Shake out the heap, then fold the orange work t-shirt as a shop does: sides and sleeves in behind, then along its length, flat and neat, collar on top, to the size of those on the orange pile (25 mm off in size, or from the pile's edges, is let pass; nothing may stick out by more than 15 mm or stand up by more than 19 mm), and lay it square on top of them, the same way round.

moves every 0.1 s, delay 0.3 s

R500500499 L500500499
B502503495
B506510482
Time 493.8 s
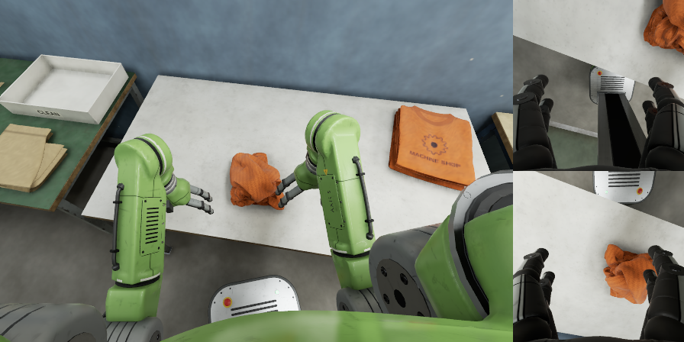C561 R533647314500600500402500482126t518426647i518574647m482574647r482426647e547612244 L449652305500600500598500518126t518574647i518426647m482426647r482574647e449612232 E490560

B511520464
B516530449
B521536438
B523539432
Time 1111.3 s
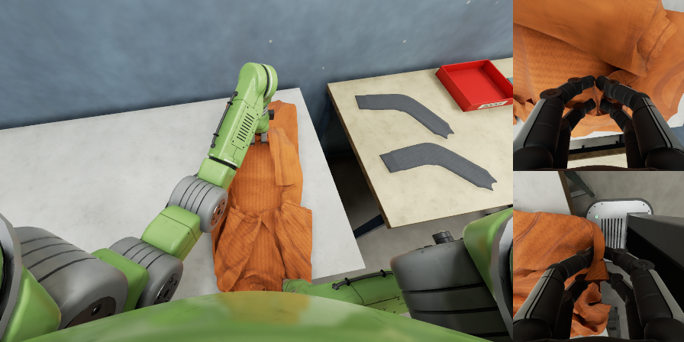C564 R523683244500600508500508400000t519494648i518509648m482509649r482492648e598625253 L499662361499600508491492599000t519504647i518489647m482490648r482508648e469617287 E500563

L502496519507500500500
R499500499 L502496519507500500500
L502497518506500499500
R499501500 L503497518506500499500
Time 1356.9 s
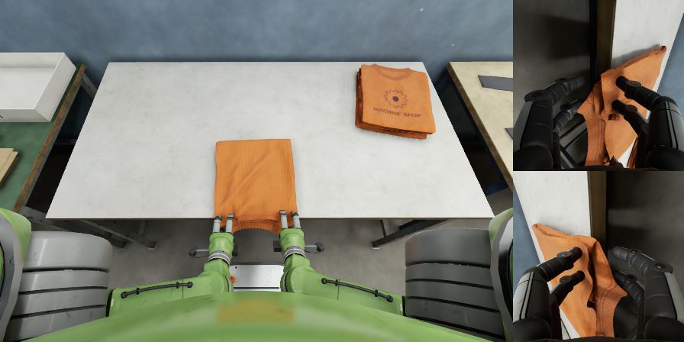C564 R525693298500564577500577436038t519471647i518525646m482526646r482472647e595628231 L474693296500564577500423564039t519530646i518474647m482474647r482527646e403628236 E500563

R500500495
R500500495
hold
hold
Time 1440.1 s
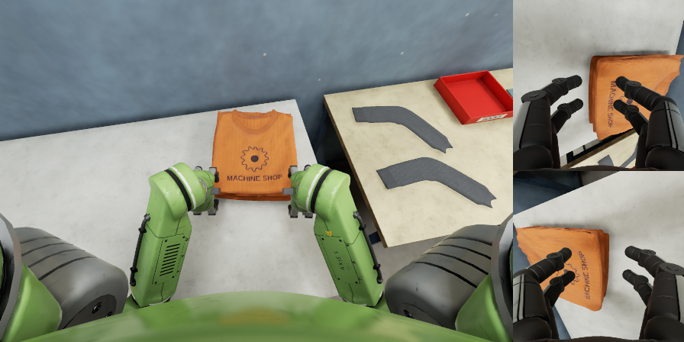C564 R527648307501593537499537407069t518457647i518543646m482543647r482457647e559626224 L467648307501593537500463593043t519530647i518470647m482470647r482530647e442631224 E500563

R507499499t500496500i500504500m500504500r500496500 L493499499501500501500t500506500i500494500m500494500r500506500
R507499499501500500500t500498500 L494499499t500502500i500498500m500498500r500503500
R507498499t500496500i500504500m500504500r500496500 L494499499t500507500i500493500m500493500r500507500
R507498499t500498500 L494499499t500502500i500497500m500497500r500503500
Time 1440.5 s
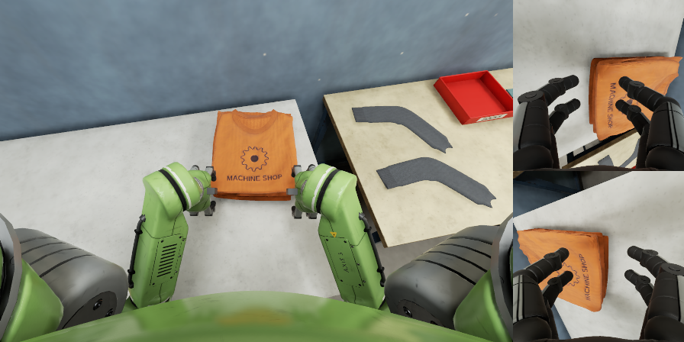C564 R530647307501593537499537407077t518454647i518546646m482546647r482454647e559626223 L465647307501593537501463593052t519534647i518466647m482466647r482534647e442630223 E500563

R508499499t500496500i500504500m500504500r500496500 L493499499t500507500i500493500m500493500r500507500
R508499499t500498500i500502500m500502500r500498500e497503497 L494498499t500502500i500497500m500497500r500503500
R507498499t500496500i500504500m500504500r500496500 L494498499t500507500i500493500m500493500r500507500
R507498500t500498500i500502500m500502500r500498500 L494499499501500500500t500502500i500497500m500497500r500503500
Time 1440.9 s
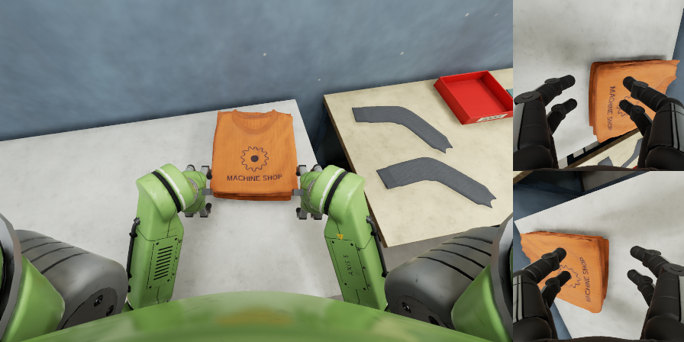C564 R533647306500592538499538408084t518450647i518550647m482550647r482450647e559626220 L462647307500592538501462592063t519540647i518461647m482461647r482540647e443630221 E500563

R507499500t500495500i500505500m500505500r500495500 L493499499t500507500i500493500m500493500r500507500
R507499499501500500500t500498500i500502500m500502500r500498500 L493499499t500503500i500497500m500497500r500503500
R507499498t500496500i500505500m500505500r500495500 L494499499t500507500i500493500m500493500r500507500
R507498499t500499500i500502500m500502500r500498500 L494498499t500502500i500497500m500497500r500503500
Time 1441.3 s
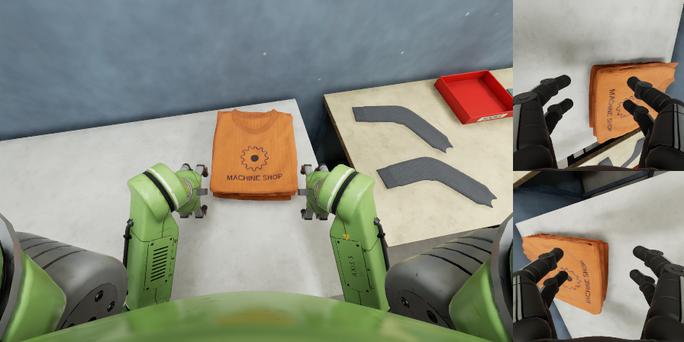C564 R536646306500592538499538408092t518446647i518554647m482554647r482446647e557626219 L460646307500592539501461592075t519545647i518455647m482455647r482545647e444629219 E500563

R507499499t500495500i500505500m500505500r500495500e496501499 L493498499t500507500i500493500m500493500r500507500
R507499499t500498500i500502500m500502500r500498500e496502499 L493499500t500502500i500498500m500498500r500502500
R507499499t500495500i500505500m500505500r500495500 L494499500t500506500i500494500m500494500r500506500
R507498499t500498500i500502500m500502500r500498500 L494499499501500500500t500501500i500498500m500498500r500502500
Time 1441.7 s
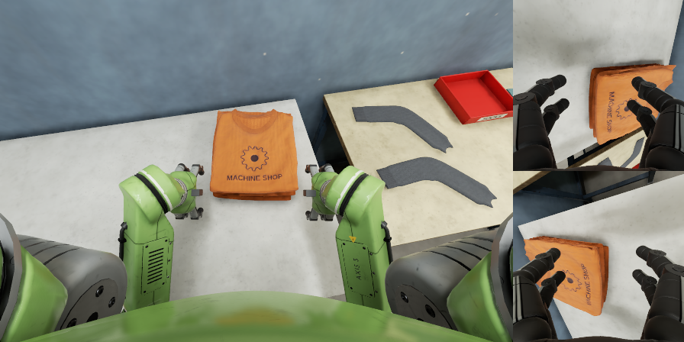C564 R539645306500592539499539408100t518442647i518558647m482558647r482442647e556626217 L457646306501592539501461592087t519551647i518449647m482449647r482551647e445629218 E500563

R507498499t500495500i500505500m500505500r500495500 L494499499t500506500i500493500m500493500r500506500
R508499499t500498500i500502500m500502500r500498500 L493499499t500502500i500498500m500498500r500502500
R508499499501500500500t500496500i500505500m500505500r500495500 L494498499t500506499i500494499m500494499r500507499
R507499499t500498500i500502500m500502500r500498500 L494498499t500502499i500498499m500498499r500502499e504496496
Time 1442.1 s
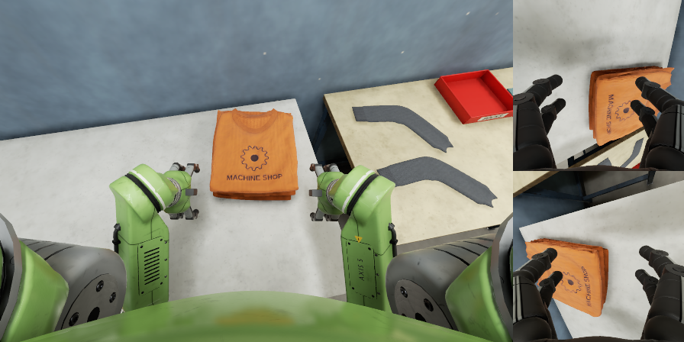C564 R542644305500592539499539408109t518437647i518562647m482562647r482438647e554626216 L454645306501592540501460592097t519557647i518444647m482444647r482556647e447629217 E500563

R507499500t500496500i500504500m500504500r500496500 L494499499t500507500i500493500m500493500r500507500
R507499500t500498500i500502500 L493499499t500501500i500499500m500499500r500501500
R507499499t500496500i500504500m500504500r500496500 L493499499t500505500i500495500m500495500r500505500
R507498499t500498500i500502500m500502500r500498500 L493498500501499500500t500501500i500499500m500499500r500501500
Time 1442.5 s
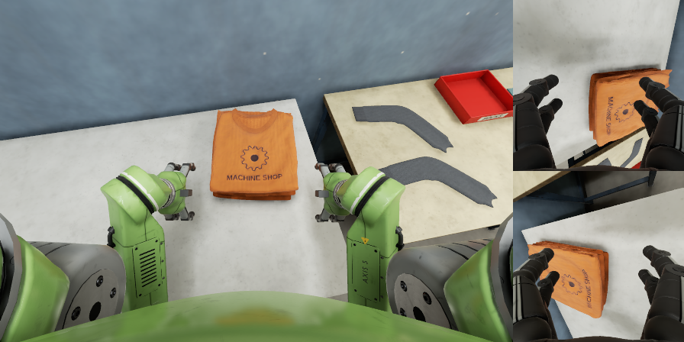C564 R545644305500592540499540408118t518433647i518567647m482567647r482433647e552625214 L452644306501592540501460592107t519562646i518439647m482439647r482561647e449628216 E500563

R507498499t500496500i500504500m500504500r500496500 L494499500t500507500i500493500m500493500r500507500
R507499499501500499500e495503501 L494499499t500507500i500492500m500492500r500508500
R505499500e497504501 Lt500506500
Re499502502
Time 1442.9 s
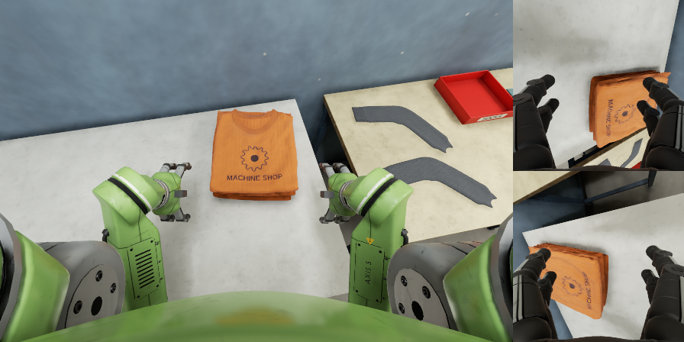C564 R548644305500592540499540408126t518429647i518571647m482571647r482429647e550625213 L449644305500592540500460592117t519567646i518434647m482434647r482566647e451628215 E500563

hold
hold
B499500500
B492500500
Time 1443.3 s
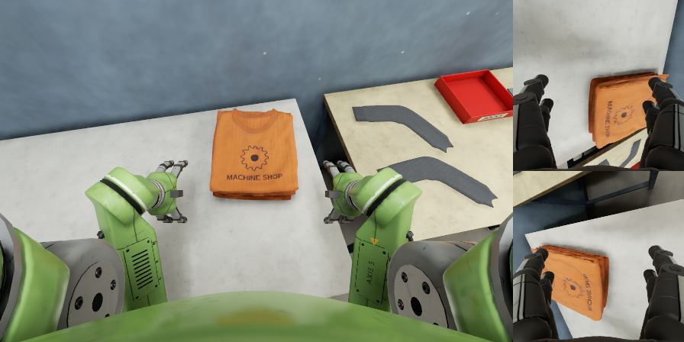C564 R550643305501591541500541409126t518426647i518574647m482574647r482426647e548625214 L447643305500591541500459591126t519574646i518426647m482426647r482574647e452628215 E500563

B480501500
B465502500
B454503499
B446503499
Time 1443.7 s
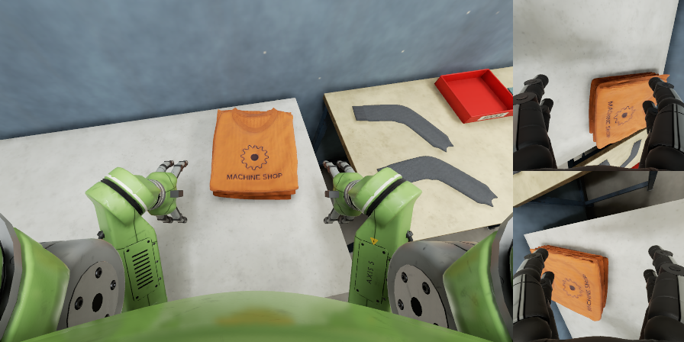C564 R550643304501592540500540408126t518426647i518574647m482574647r482426647e548625213 L447643304500592540500460592126t519574646i518426647m482426647r482574647e452627215 E500563

B444503499
B446502500
B454502500
B466502500
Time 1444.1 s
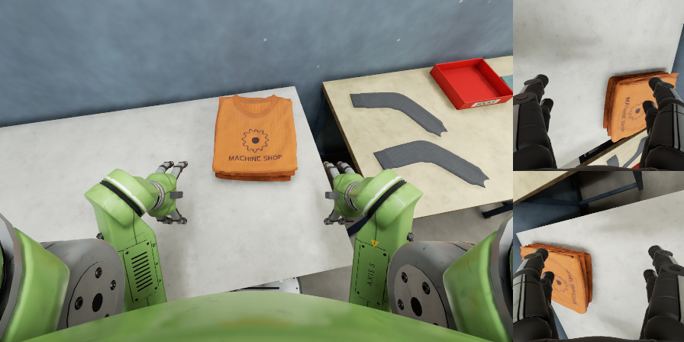C564 R550643304501591541500541409126t518426647i518574647m482574647r482426647e548625216 L447643304500591541500459591126t519574646i518426647m482426647r482574647e452627218 E500563

R500502505 B480502500
hold
hold
hold
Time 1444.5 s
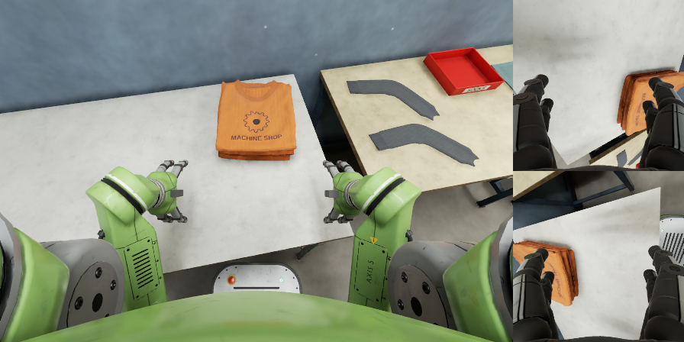C563 R550643306501591541500541409126t518426647i518574647m482574647r482426647e548626217 L447643306500591541500459591126t519574646i518426647m482426647r482574647e452628219 E500563

hold
hold
hold
hold
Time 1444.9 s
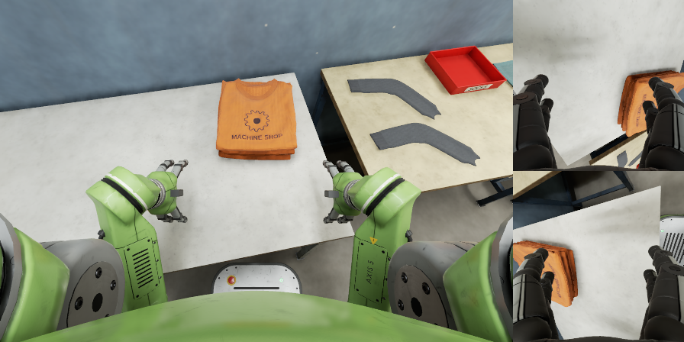C564 R550643304501592540500540408126t518426647i518574647m482574647r482426647e548625213 L447643305500591540500460591126t519574646i518426647m482426647r482574647e452628215 E500563

hold
hold
hold
hold
